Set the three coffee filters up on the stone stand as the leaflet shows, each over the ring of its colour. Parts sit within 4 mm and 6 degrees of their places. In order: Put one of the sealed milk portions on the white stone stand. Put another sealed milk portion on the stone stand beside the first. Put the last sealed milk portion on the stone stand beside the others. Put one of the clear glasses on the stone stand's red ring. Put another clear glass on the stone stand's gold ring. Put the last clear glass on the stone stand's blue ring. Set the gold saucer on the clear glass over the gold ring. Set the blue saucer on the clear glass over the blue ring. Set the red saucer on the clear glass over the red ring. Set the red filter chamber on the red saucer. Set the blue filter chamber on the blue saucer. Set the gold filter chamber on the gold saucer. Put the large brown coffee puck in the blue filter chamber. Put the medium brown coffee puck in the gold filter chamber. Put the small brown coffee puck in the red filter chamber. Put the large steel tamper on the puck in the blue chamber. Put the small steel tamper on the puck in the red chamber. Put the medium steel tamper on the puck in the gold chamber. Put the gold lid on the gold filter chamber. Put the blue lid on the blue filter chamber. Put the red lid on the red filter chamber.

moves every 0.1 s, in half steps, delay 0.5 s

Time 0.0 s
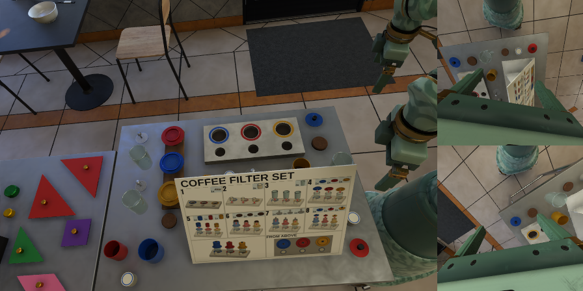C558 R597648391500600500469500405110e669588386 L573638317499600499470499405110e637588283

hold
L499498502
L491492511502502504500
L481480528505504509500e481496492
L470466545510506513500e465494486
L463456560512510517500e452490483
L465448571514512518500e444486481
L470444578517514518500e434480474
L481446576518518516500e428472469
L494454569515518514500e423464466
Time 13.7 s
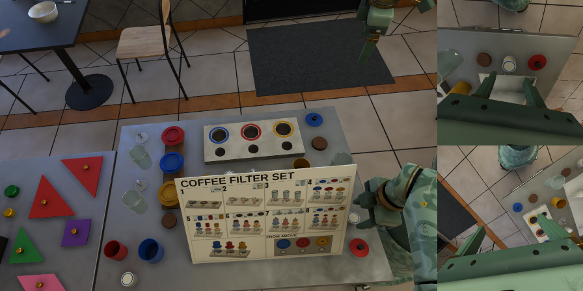C558 R585632403500600500470500405110e638591450 L576691306481598502487500401051e578625234

L501500498
hold
L500500500
hold
L500500500
L502510501
L503522502
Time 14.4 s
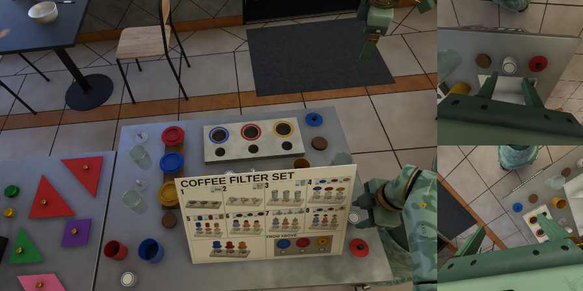C558 R585632403500600500470500405110e638591450 L576692306481598502487500401051e578626234

L504538505
L504548505
L503544502
L503532500502500501490
L501516498
L500506500
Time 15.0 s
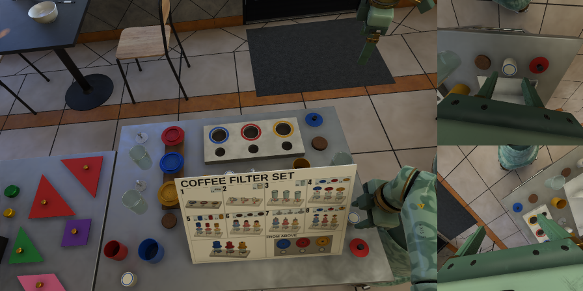C558 R585632403500600500470500405110e638591450 L576694306481598502487500401051e578627235

hold
hold
L500498500500500500487
hold
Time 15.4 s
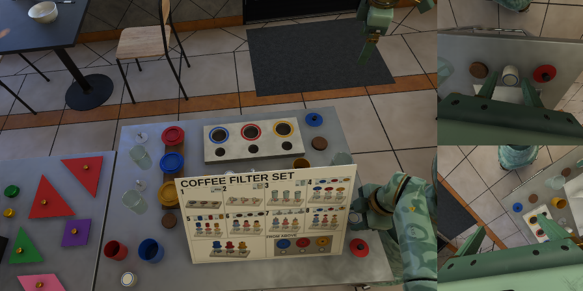C558 R585632403500600500470500405110e638591450 L577703307481598502487500401041e578632236

hold
hold
L501500498500500500493
L501500498500500500504
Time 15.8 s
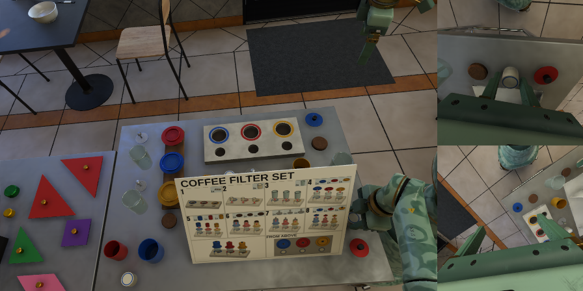C558 R585632403500600500470500405110e638591450 L576704307480598503487500401041e579633236

hold
L502498501
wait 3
L500484500
L502468504
L507448523
